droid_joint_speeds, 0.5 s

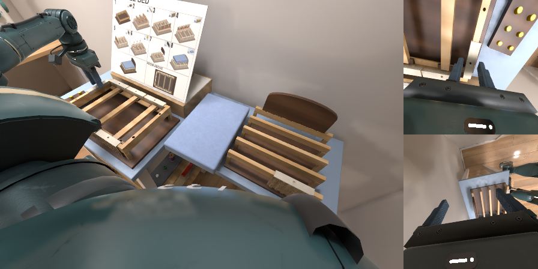R joints 134 25 -130 58 131 -97 -69, 548 -257 350, 0 -1 -100, -100 0 0, 110. L joints 78 85 -80 59 90 -88 153, 352 692 93, -1 1 -100, 1 100 1, 34. Torso joints 364. Base. Head 31 52. Camera 94 40 465, 53 32 -78, 52 -85 0

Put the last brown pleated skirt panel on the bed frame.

[0.00, 0.00, 0.00, 0.00, 0.00, 0.00, 0.00, 0.00, 0.03, 0.23, 0.12, 0.82, 0.01, -0.14, 0.09, 0.69, 0.000, 0.000, 0.000, 0.000, 0.00, 0.00]
